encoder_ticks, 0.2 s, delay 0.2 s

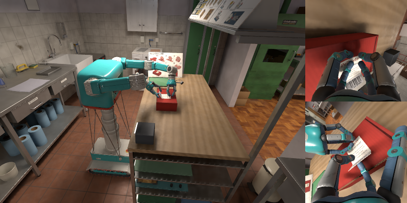R joints 104 33 -89 119 42 -90 -67, 487 -26 117, 83 4 -56, -56 -2 -83, 13, tips 0 -13 123, 96 0 108, 0 13 122, -95 0 110. L joints 89 24 -63 54 -74 71 2, 585 -28 98, 2 -56 -83, 72 -56 40, 20, tips 0 16 123, 18 0 123, 0 -17 124, -16 0 123. Torso joints 374. Base. Camera 508 -1117 688, -6 85 -52, 100 9 3
3228,2419,1034,3406,2530,1023,1284,13,0,-13,123,96,0,108,0,13,122,-95,0,110,3063,2318,1333,2668,1202,2854,2067,20,0,16,123,18,0,123,0,-17,124,-16,0,123,374,0,0,2048

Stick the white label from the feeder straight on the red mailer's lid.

3227,2417,1033,3398,2529,1028,1281,17,0,-13,123,96,0,108,0,17,123,-97,0,107,3058,2314,1330,2661,1199,2852,2061,26,0,16,123,25,0,126,0,-23,127,-17,0,123,374,0,0,2048
